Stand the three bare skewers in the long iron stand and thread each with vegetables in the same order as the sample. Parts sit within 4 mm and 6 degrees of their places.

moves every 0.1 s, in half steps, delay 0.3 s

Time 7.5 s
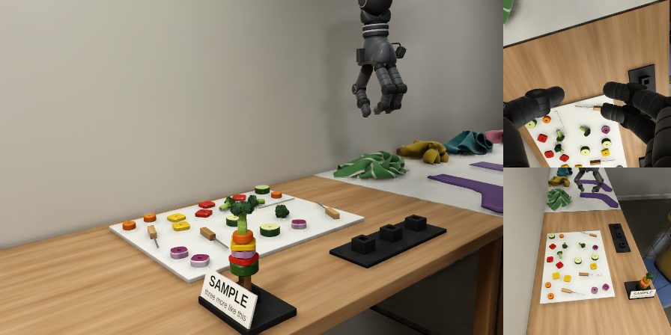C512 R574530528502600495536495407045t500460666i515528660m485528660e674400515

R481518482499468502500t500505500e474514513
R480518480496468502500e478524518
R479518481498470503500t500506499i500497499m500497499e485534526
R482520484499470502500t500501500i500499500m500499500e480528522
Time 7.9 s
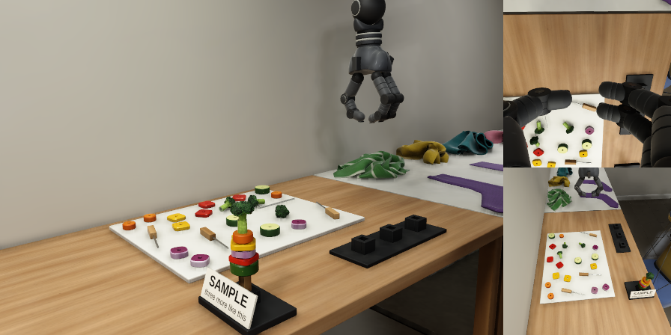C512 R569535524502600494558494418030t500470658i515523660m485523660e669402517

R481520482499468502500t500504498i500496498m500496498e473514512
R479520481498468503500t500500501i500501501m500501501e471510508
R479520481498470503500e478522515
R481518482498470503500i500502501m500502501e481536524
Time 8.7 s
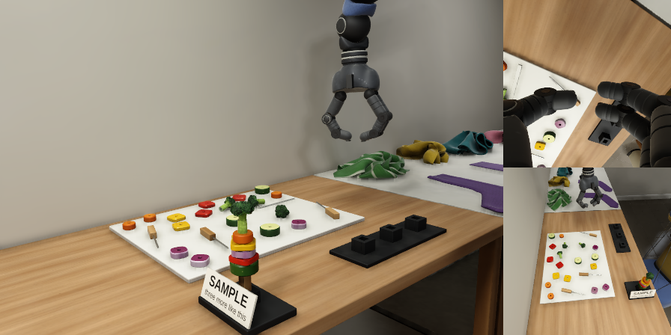C512 R560545517503600492589494455023t500476659i515522660m485522660e658410523

R481520482498470503500e480538522
R482522484498470503500e478532518
R482522484498470503500e472516506
R479522481498468503500e468510502
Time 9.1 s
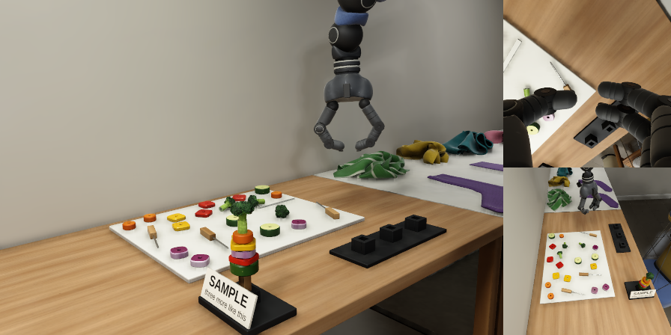C512 R555550514503599490597495478024t500476659i515522660m485522660e652413524

R479522481498468503500
R479522481498468503500
R481522482498470503500e477526513
R482522484496470505500e484544523
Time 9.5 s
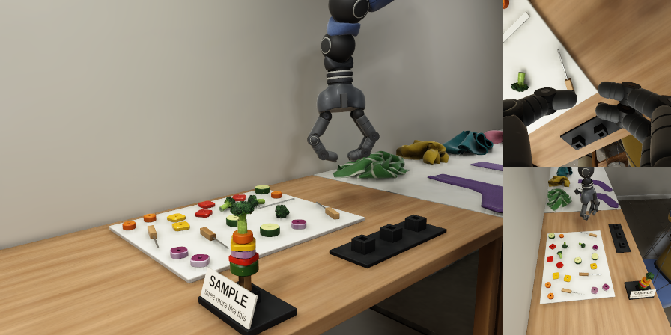C512 R551556511504599489600497502024t500476659i515522660m485522660e646416526

R484524485496470505500e482534516
R484526485499472504500e473518505
R481528482499476504500e468516502
R481530482498482503500e469520504
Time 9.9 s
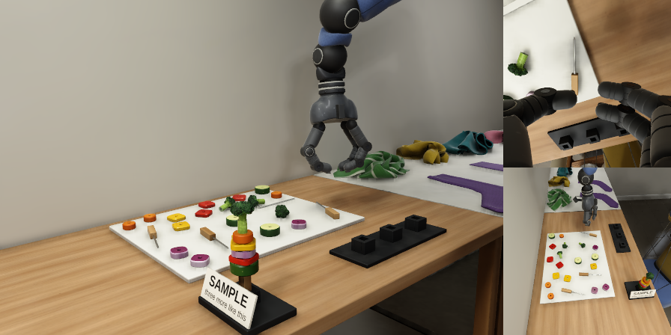C512 R547561507504599488596499526024t500476659i515522660m485522660e640421528

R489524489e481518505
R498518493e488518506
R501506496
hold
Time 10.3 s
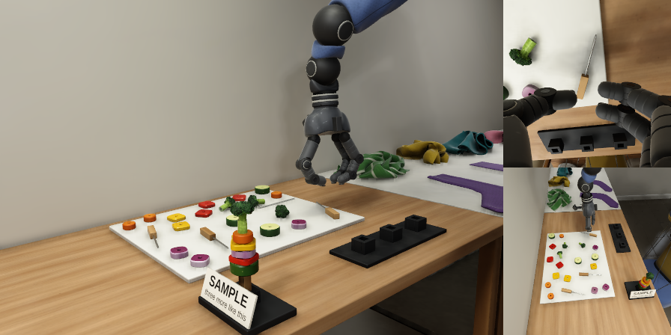C512 R542568504504599487590502544024t500476659i515522660m485522660e633424528

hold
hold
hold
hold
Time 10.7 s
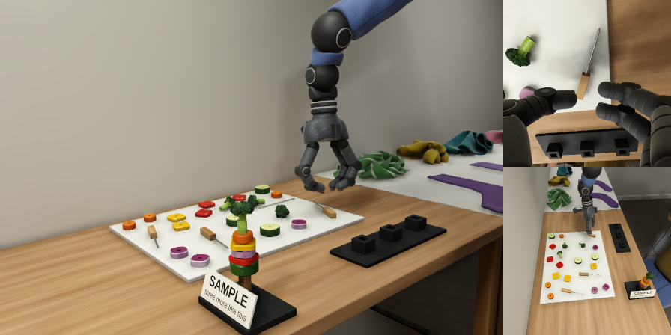C512 R542571504504599487590503544024t500476659i515522660m485522660e632425528

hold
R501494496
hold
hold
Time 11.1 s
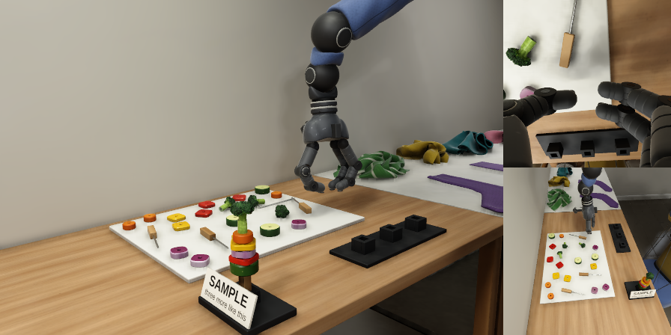C512 R542571504504599487590503544024t500476659i515522660m485522660e632425528

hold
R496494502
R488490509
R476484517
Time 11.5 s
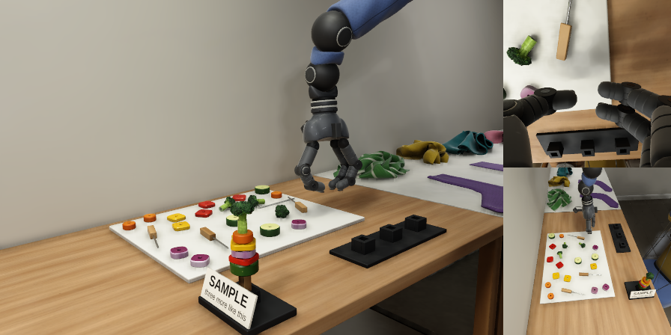C512 R542571504504599487590503544024t500476659i515522660m485522660e632425528

R466480527500502500500
R455482538501504498500
R448486543e459510493
R453500537502502501500e463518499
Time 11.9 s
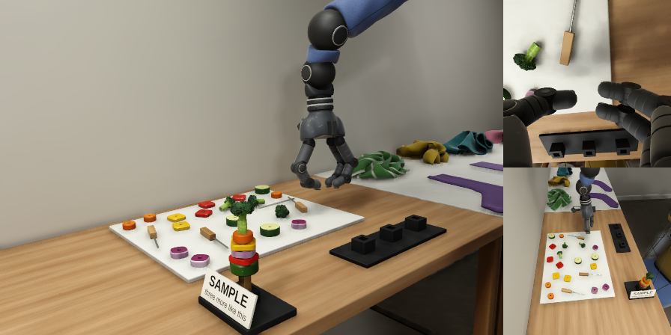C512 R539569506504599486590503544024t500476659i515522660m485522660e630424527

R466514527502502501500
R483516515
R495514503
hold
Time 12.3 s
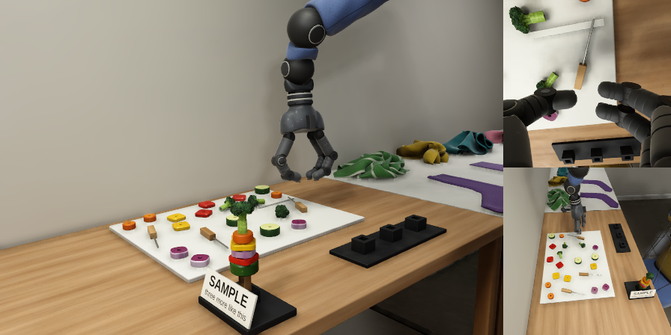C512 R528567515504599486591502542024t500476659i515522660m485522660e622425526

R501500496
R501498496
hold
R500500497
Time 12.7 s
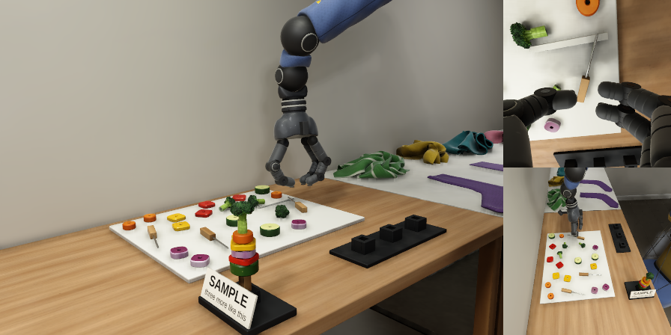C512 R526571518504599487591502542024t500476659i515522660m485522660e619427526

R499512494
R499526492
R499534489
R499534489
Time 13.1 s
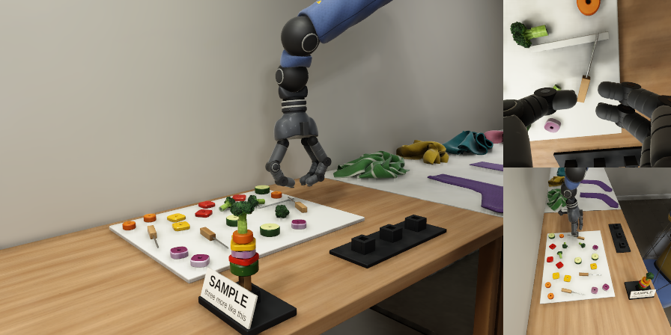C512 R526571517504599487591502542024t500476659i515522660m485522660e619427526

R499534492
R500532497e491532511
R501526498
R502518497
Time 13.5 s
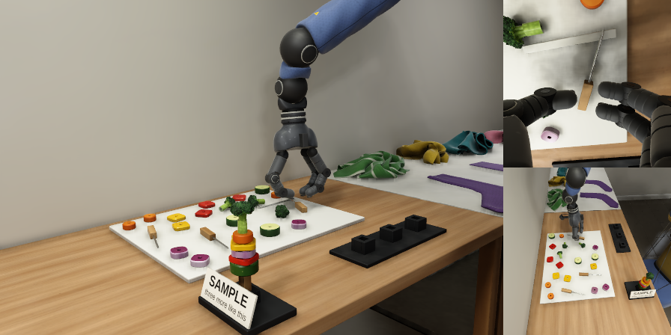C512 R526579516504599487591502542024t500476659i515522660m485522660e616431526

R501508496
hold
R500506497i500502503
hold
